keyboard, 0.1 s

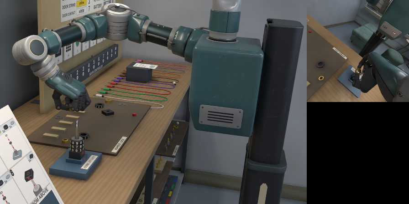R -207 442 1165, -1 98 21, 100 1 2, 8, tips 17 29 106, 18 60 108, 7 44 67, -10 42 59, -21 41 54. Base. Camera 605, 2 32 95, 100 -6 0

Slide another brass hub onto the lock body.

> d2 f1 s4 q4 x2
